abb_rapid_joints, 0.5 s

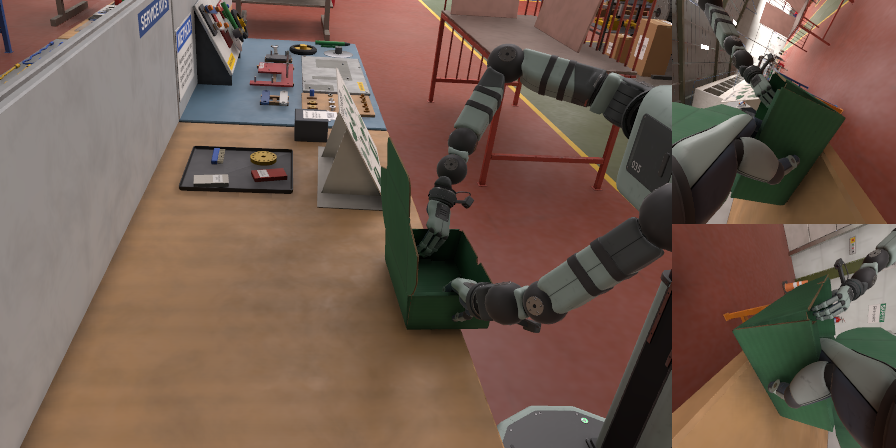R joints 104 35 36 101 -1 -3 -125, 517 -117 27, 42 0 -91, -1 100 0, 3, tips 12 30 103, 17 45 105, 3 46 105, -10 47 102. L joints 104 35 22 93 -27 -22 -110, 502 127 38, 24 -29 -93, -1 95 -30, 4, tips 13 -32 102, 18 -47 104, 3 -48 104, -11 -51 101. Torso joints 785. Base. Camera 830 1033 747, -8 -87 -49, -100 5 7
T_ROB_R: MoveAbsJ [104.2,35.4,35.6,100.8,-0.6,-2.8,-125.3], vmax, fine, tool0;
T_ROB_R: g_MoveTo 3.1;
T_ROB_R: Set_thumb [11.7,29.6,103.2];
T_ROB_R: Set_index [17.1,44.8,105.1];
T_ROB_R: Set_middle [3.4,45.8,104.9];
T_ROB_R: Set_ring [-10.0,46.6,102.2];
T_ROB_L: MoveAbsJ [103.8,35.3,22.2,92.6,-26.8,-22.2,-110.1], vmax, fine, tool0;
T_ROB_L: g_MoveTo 3.8;
T_ROB_L: Set_thumb [13.3,-31.5,102.1];
T_ROB_L: Set_index [17.9,-47.4,104.0];
T_ROB_L: Set_middle [3.2,-48.4,104.3];
T_ROB_L: Set_ring [-10.6,-50.6,101.5];
Set_torso [785.3];
Set_base [0.0,0.0,0.0];

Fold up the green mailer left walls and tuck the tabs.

T_ROB_R: MoveAbsJ [103.6,36.5,35.8,100.9,-1.3,-2.9,-124.5], vmax, fine, tool0;
T_ROB_R: g_MoveTo 0.0;
T_ROB_R: Set_thumb [17.8,64.0,82.5];
T_ROB_R: Set_index [16.1,23.0,93.0];
T_ROB_R: Set_middle [4.1,34.9,99.5];
T_ROB_R: Set_ring [-9.4,41.2,100.1];
T_ROB_L: MoveAbsJ [101.3,34.8,23.9,87.4,-29.2,-27.7,-109.6], vmax, fine, tool0;
T_ROB_L: g_MoveTo 0.3;
T_ROB_L: Set_thumb [17.6,-59.6,86.3];
T_ROB_L: Set_index [16.6,-28.7,95.0];
T_ROB_L: Set_middle [3.8,-39.7,99.5];
T_ROB_L: Set_ring [-9.6,-46.6,100.5];
Set_base [0.0,-0.1,0.0];
